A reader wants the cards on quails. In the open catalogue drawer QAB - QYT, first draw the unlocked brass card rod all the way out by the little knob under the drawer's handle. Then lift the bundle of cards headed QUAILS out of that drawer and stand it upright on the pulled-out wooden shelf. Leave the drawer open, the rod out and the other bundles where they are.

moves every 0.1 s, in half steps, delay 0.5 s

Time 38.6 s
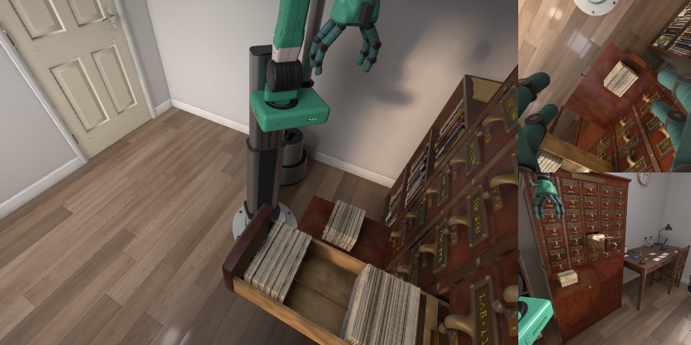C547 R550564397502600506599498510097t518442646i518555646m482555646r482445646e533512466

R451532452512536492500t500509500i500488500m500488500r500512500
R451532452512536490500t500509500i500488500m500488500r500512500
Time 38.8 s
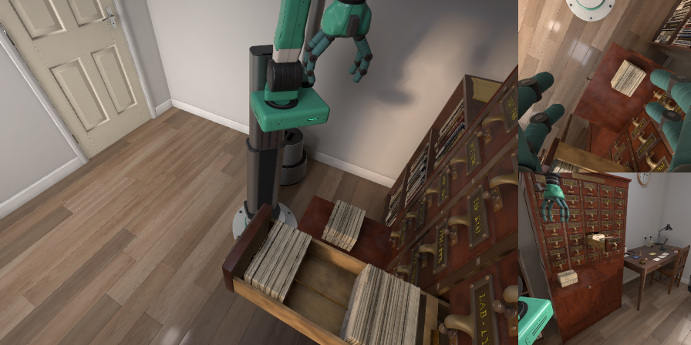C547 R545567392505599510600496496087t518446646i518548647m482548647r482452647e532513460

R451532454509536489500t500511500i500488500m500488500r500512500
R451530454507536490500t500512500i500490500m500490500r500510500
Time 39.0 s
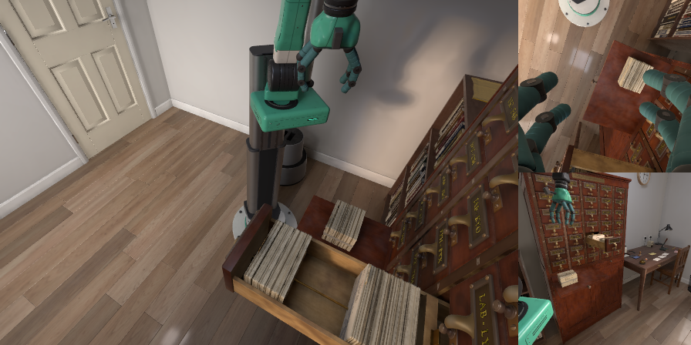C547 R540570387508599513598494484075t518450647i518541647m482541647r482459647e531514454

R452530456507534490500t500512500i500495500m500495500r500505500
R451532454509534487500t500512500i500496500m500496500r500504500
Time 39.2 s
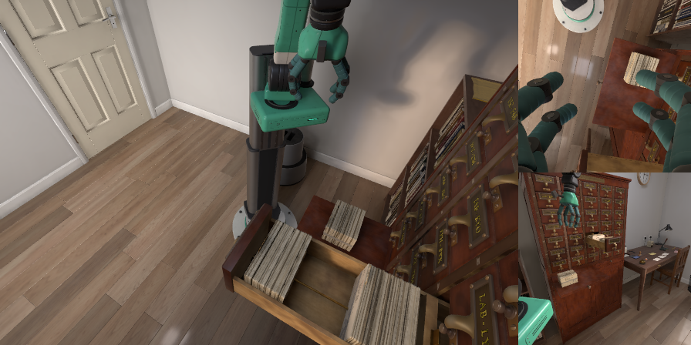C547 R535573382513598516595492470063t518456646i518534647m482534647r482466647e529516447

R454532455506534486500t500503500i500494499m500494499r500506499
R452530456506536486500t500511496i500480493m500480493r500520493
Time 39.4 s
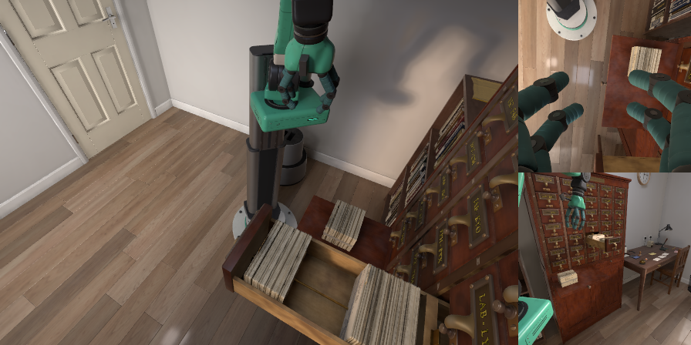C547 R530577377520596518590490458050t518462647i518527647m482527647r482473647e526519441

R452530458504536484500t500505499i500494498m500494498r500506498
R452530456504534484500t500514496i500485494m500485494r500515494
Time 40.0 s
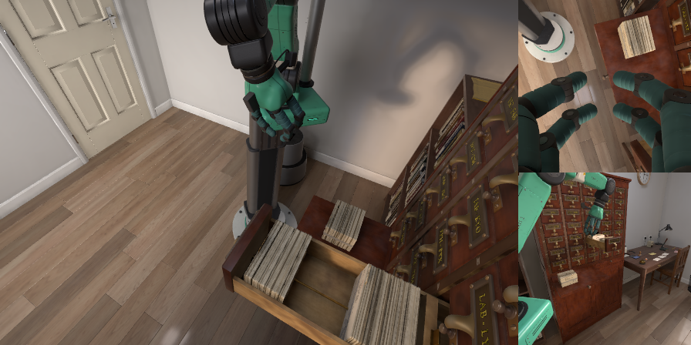C547 R515586363540591514565483426013t518481644i518510643m482510643r482490643e513529426

R453530459499536484500
R455530459499536482500
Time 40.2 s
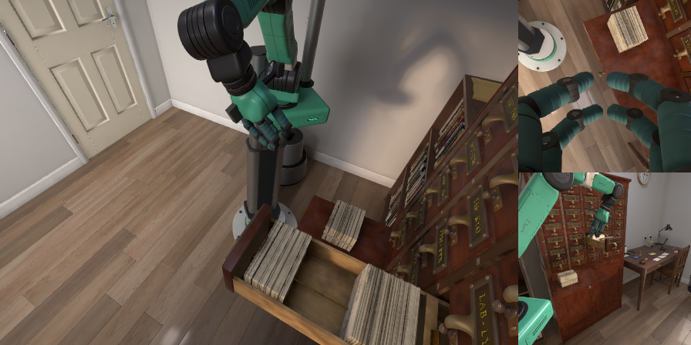C547 R511589358547588510554480418007t518486644i518508642m482508642r482492642e508533422

R455530459497534482500
R455530461495534483500
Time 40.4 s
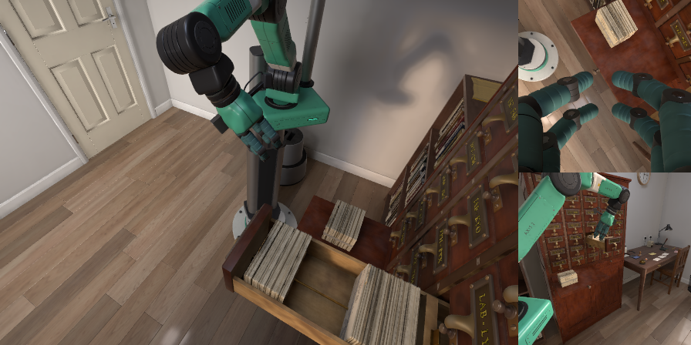C547 R506592353553585504543477412022t518480646i518519646m482519646r482481646e503536420

R457530460493534483500
R458528462493534483500
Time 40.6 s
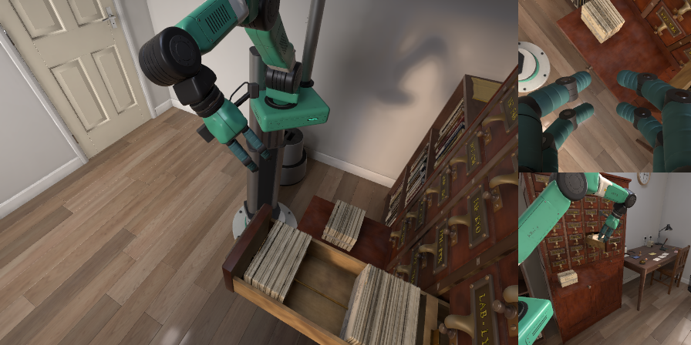C547 R501596349558581497530475408024t518480646i518520647m482520647r482480647e499539418

R457530460491534484500
R457530460491534484500
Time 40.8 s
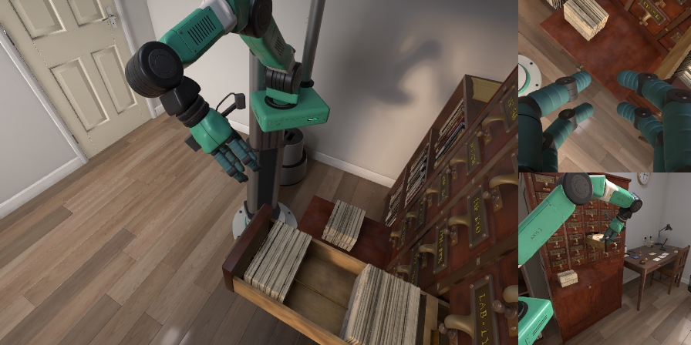C547 R497599344563577489516473405025t518480646i518520647m482520647r482480647e494543417

R460530464489534484500
R460526464490534486500
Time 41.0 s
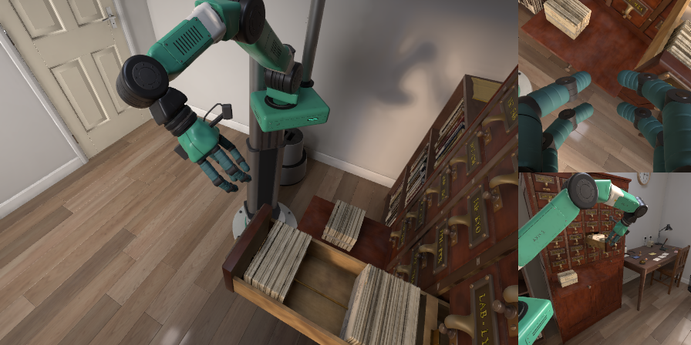C547 R492602340565573479502470404025t518480646i518520647m482520647r482480647e490545417

R466524468490530488500
R471520473491524490500
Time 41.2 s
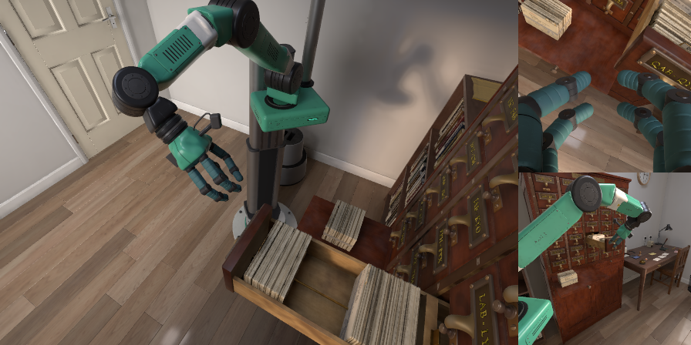C547 R487604335566568469489468406025t518480646i518520647m482520647r482480647e487548417

R478514481491518492500
R486510487494512495500
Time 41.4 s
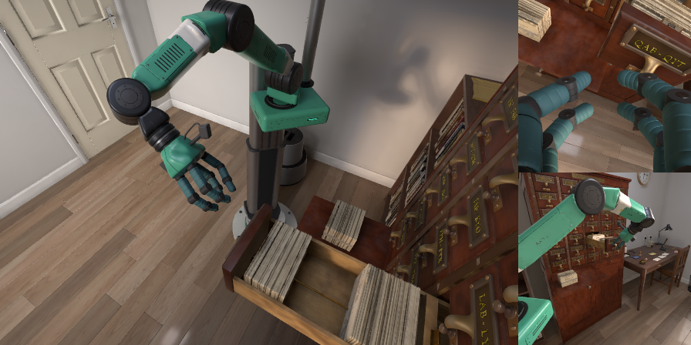C547 R483608331566563459475466409025t518480646i518520647m482520647r482480647e484549417

R492506494
R497502497500502500500
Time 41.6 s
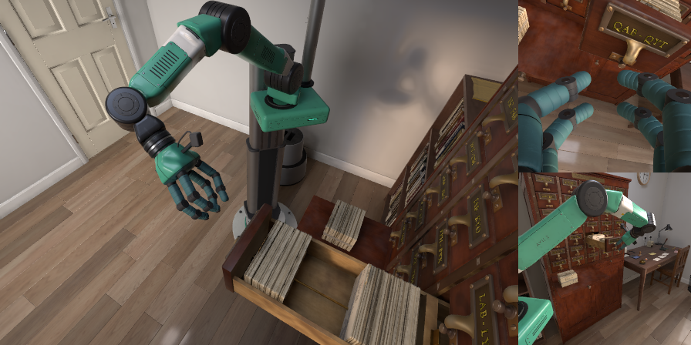C547 R479610327564558449464464414025t518480646i518520647m482520647r482480647e482551417

hold
hold
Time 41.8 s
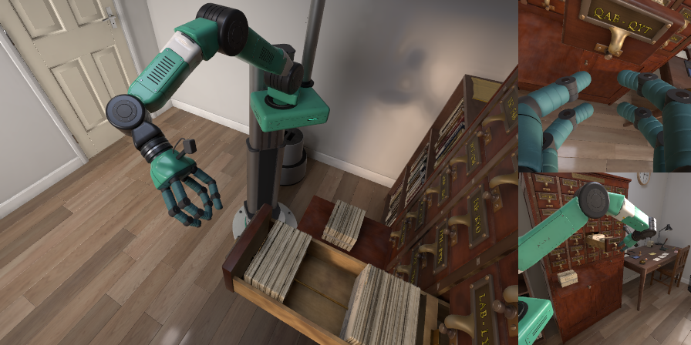C547 R477612325562555443457463418025t518480646i518520647m482520647r482480647e481552417

R504502499
R512512490
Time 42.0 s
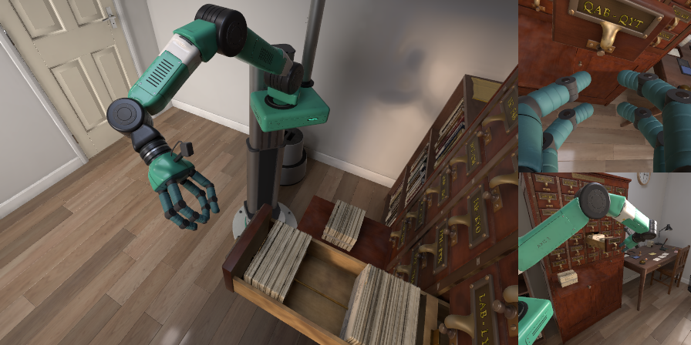C547 R476612324561554441455463419025t518480646i518520647m482520647r482480647e481552417

R524522483
R538534472
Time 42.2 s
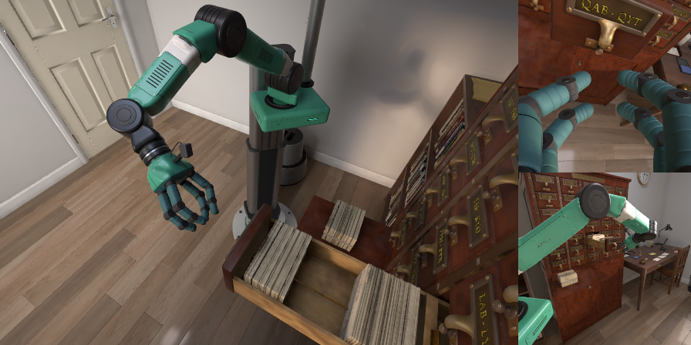C547 R475612324560554441454463419025t518480646i518520647m482520647r482480647e481552417

R544540466
R544538466
R539532470
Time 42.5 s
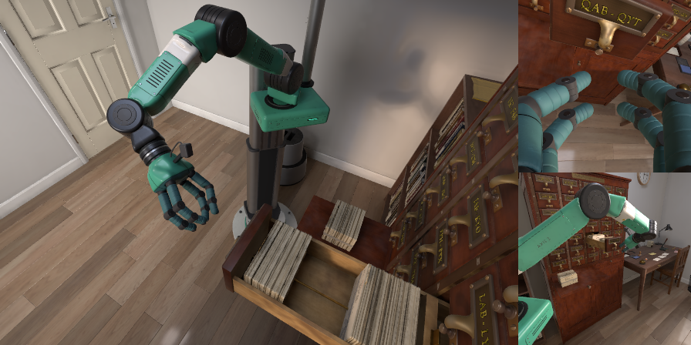C547 R476613324560554441454463419025t518480646i518520647m482520647r482480647e481552416

R535524475
R527514480t500504500i500495500m500495500r500505500
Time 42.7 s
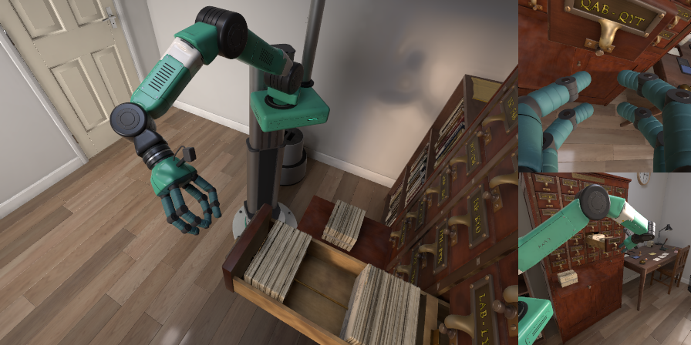C547 R479615321560554441454463419025t518480646i518520647m482520647r482480647e483554414

R522508483
R518506489t500504500i500494500m500494500r500506500
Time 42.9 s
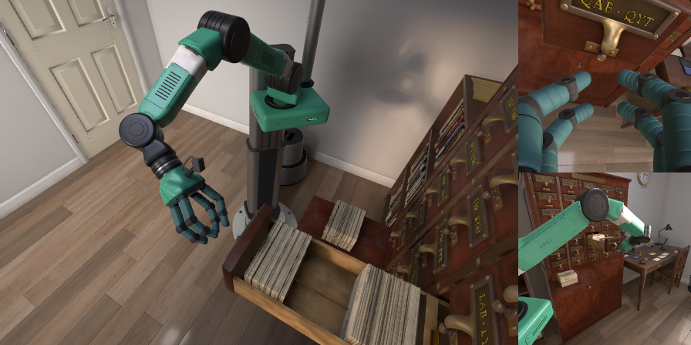C547 R484620318561554441454463419025t518480646i518520647m482520647r482480647e485556411

R511504495t500504500i500494500m500494500r500506500
Rt500504500i500494500m500494500r500506500
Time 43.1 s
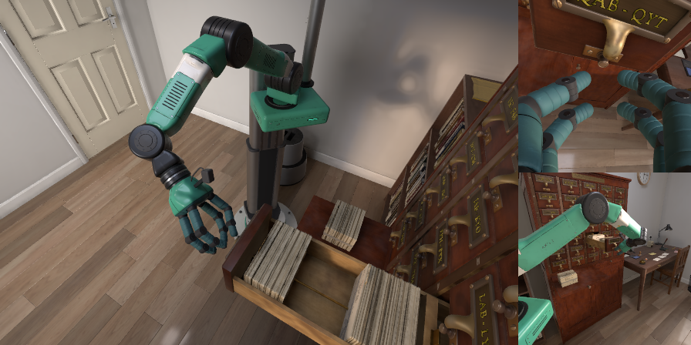C547 R488623315561554441455463419025t518480646i518520647m482520647r482480647e486557409

Rt500504500i500494500m500494500r500506500
Rt500504501i500499500m500494500r500506500
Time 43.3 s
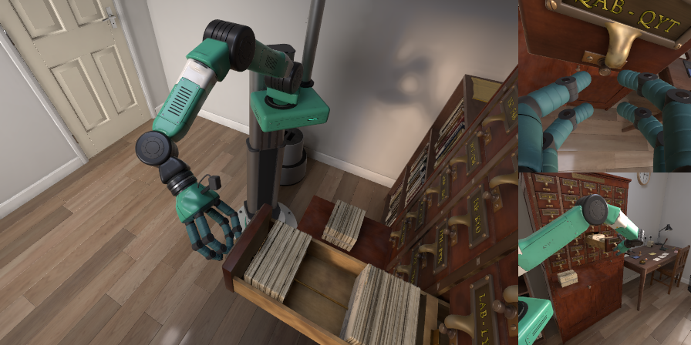C547 R491624313560554441454463419021t518482646i518519647m482519647r482481647e487558408

R502500499t500502500m500494499r500506499
Ri500496498m500498499r500502499
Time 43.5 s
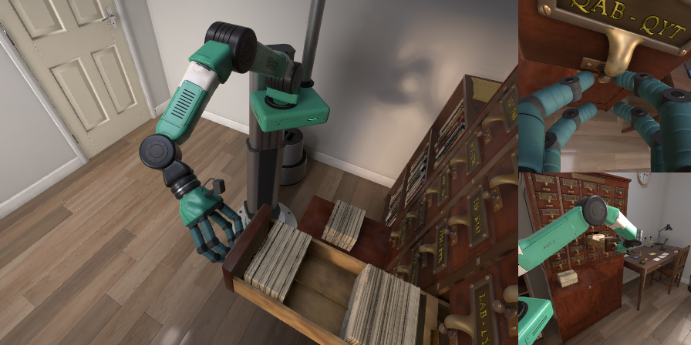C547 R492625312560554441454463419016t518484646i518515647m482515647r482485647e488558408

Rt500508496i500485494m500490495r500510495
Rt500515493i500475488m500480489r500520489
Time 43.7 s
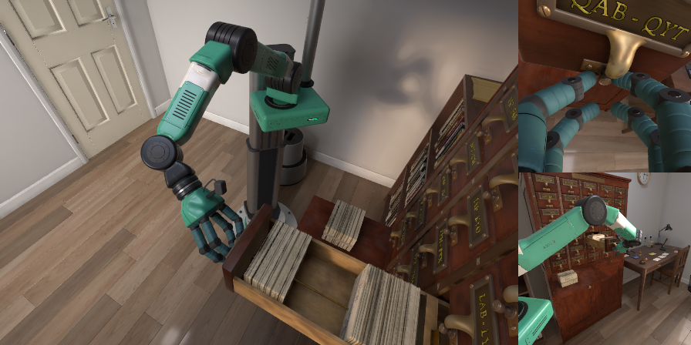C547 R492625312560554441454463419011t518487646i518513647m482512647r482488647e488558408

Rt500516492i500474487m500478488r500522488
Rt500510496i500483493m500487494r500513494
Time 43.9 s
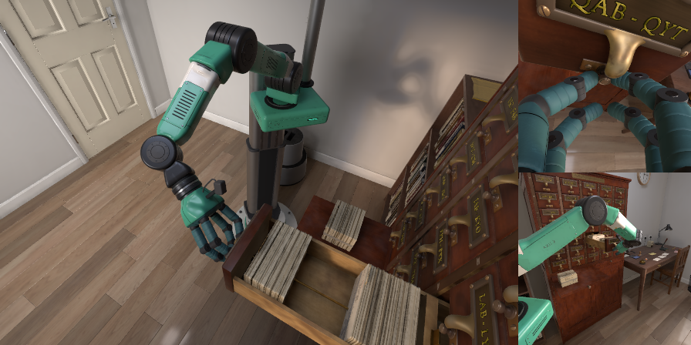C547 R492625312560554441454463419010t518488647i518513648m482508647r482492647e488558408

Rt500512494i500481491m500485492r500515492
Rt500514493i500478489m500482490r500518490
R501500502t500517492i500474487m500479488r500521488
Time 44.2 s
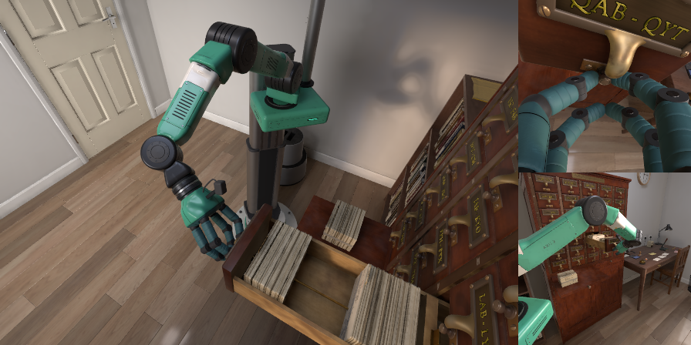C547 R492625311560554441454463419006t518489646i518511647m482505645r482495645e488558407

R490500507t500515493i500477489m500481490r500519490
R477498513t500516492i500474487m500479488r500521488
R463498523t500518491i500472485m500477486r500524486
R450498529501502502500t500513494i500479490m500484491r500516491
R436498537504504505500t500508497i500487495m500491496r500509496
R425496544505504509500
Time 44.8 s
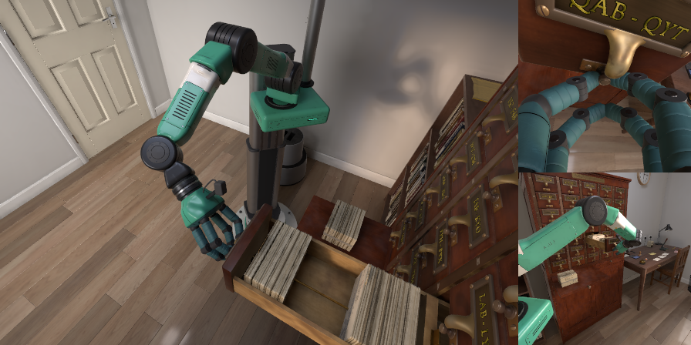C547 R492625311560554441454463419006t518489646i518511647m482505645r482495645e488558408

R418496549505504511500
R416498549505504511500r500510495
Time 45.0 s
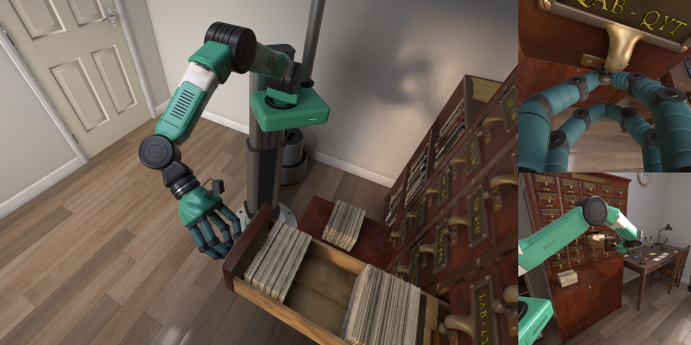C547 R489625313560554441454463419006t518489646i518511647m482505645r482495645e486558409

R416498549507504509500m500490495
R414496550507504509500
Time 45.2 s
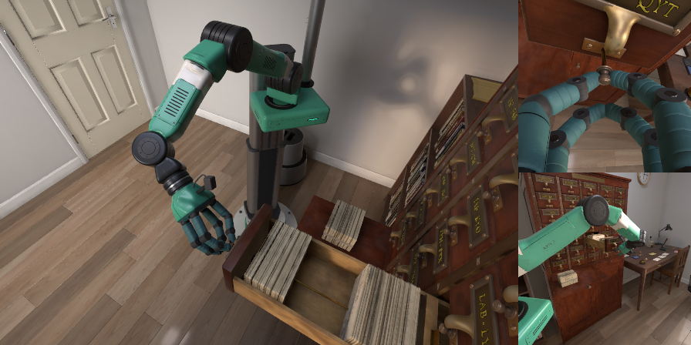C547 R484625316559555441454463420006t518489646i518511647m482505645r482495645e483557411

R414496550505504511500
R416498549505504511500
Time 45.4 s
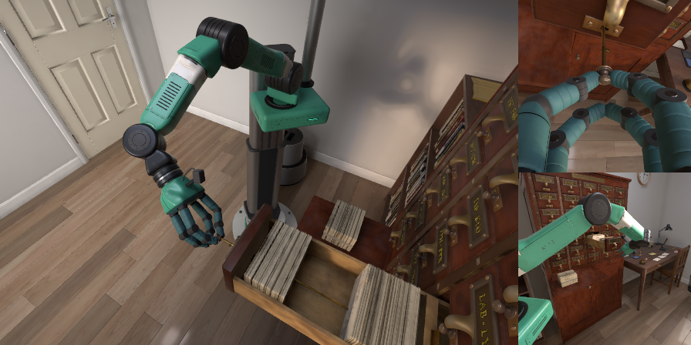C547 R475625321556558441454462420007t518489647i518512647m482506646r482494646e480556414

R416496549505504511500
R416498549507504509500
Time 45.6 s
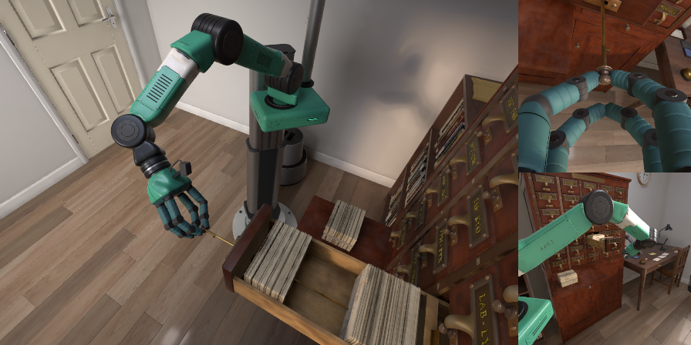C547 R466624326553561441454462420007t518489647i518512647m482506646r482494646e476556417

R416498549507504509500i499486494
R418498549505504509500i499486494
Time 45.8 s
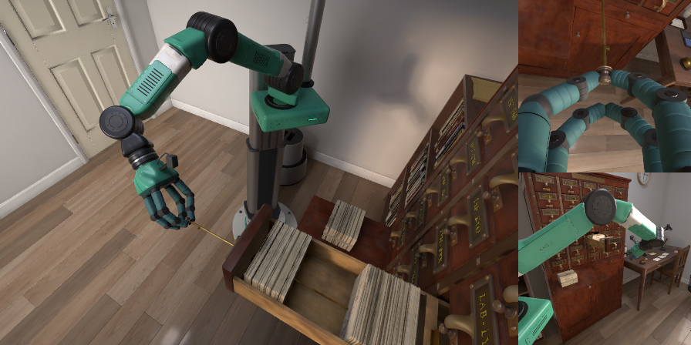C547 R457624331550564442454463419007t518489647i518512647m482506645r482494645e473556420

R416496549505504511500i499486494
R418496549505506511500i499486494
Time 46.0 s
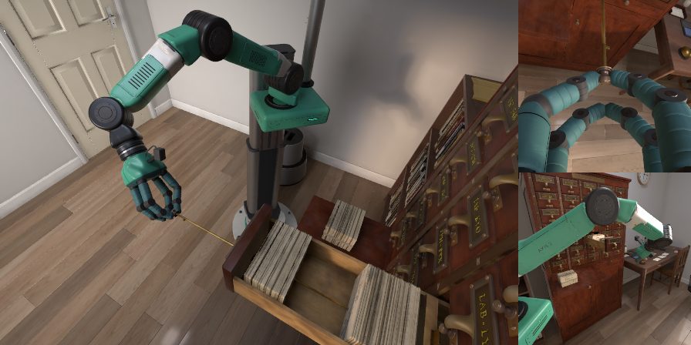C547 R448624337547567442454462419007t518489647i518512647m482506645r482494645e469557423

R427498544505504509500i499486494
R438498539504504507500t501510495i499483493m500487494r500513494
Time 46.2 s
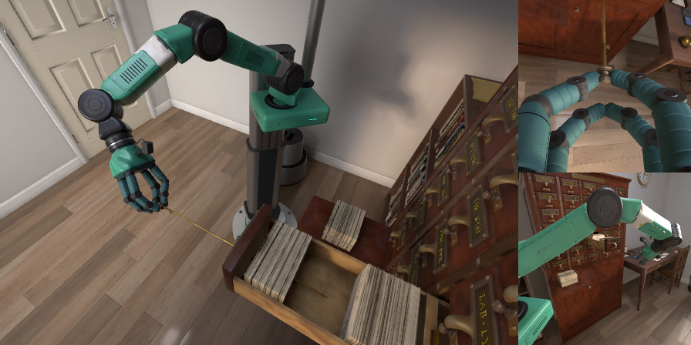C547 R439624342544570443454463419007t518489647i518512647m482506645r482494645e465559426

R452498528504502505500t501509495i499484493m500489494r500511494
R465498523t500510495i499481492m500486493r500514493
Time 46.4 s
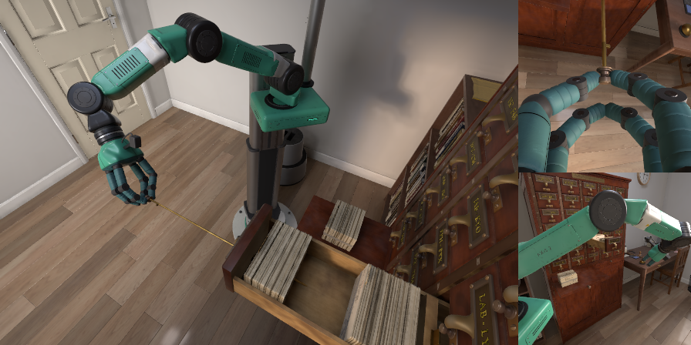C547 R430624347540572444454463419007t518489647i518512647m482506645r482494645e462561428

R477500515t500512494i499478489m500483491r500517491
R484500511t500514493i499475488m500481490r500519490
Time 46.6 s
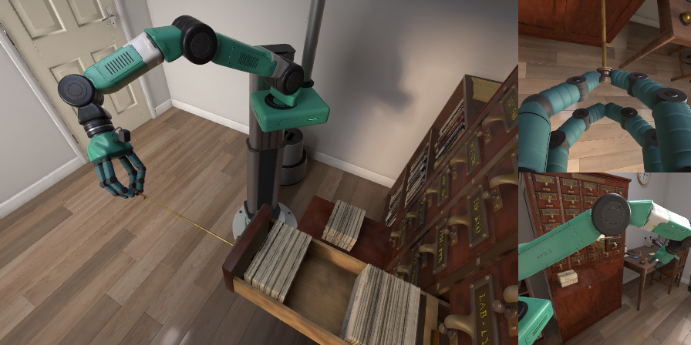C547 R422623352536575444454463420007t518489647i518512647m482506645r482494645e458563431

R491500507t500516492i499473486m500479488r500521488
Rt500517491i499471484m500476486r500524486
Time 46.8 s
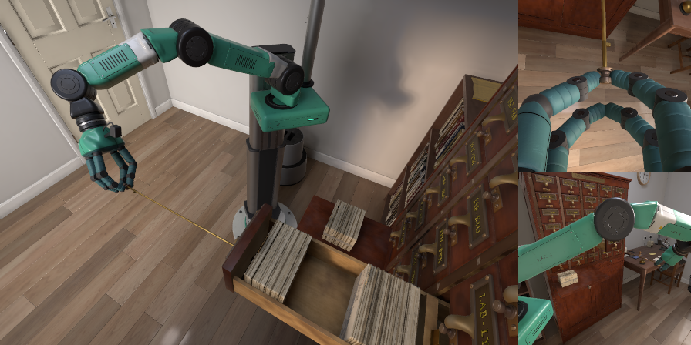C547 R415623356534576445454463420007t518489646i518512647m482506645r482494645e456566432

Ri499471484
Ri499471484
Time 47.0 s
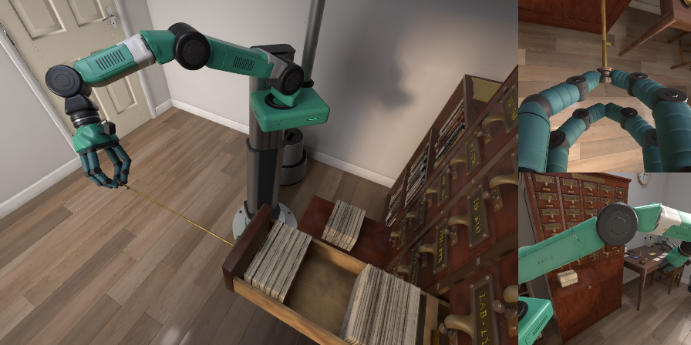C547 R412623358533577445454463419007t519490646i518512647m482506645r482495645e454568433

Rt500513493i499478489m500482490r500518490
Rt500505498i500492497m500494497r500506497
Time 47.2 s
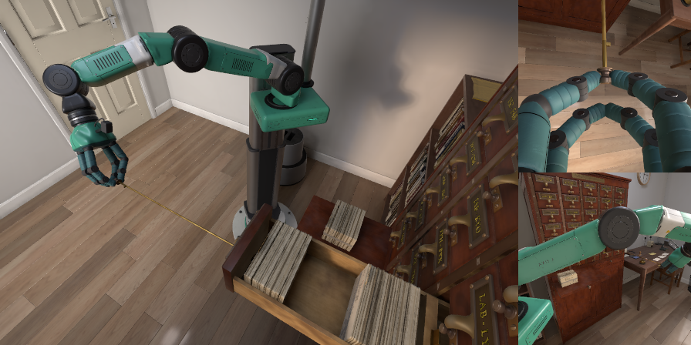C547 R411624358534577445454463419006t519490646i518512647m482505645r482495645e453570433

Rt500499500i500501500m500501500r500499500
Rt500497500i500503500m500503500r500497500
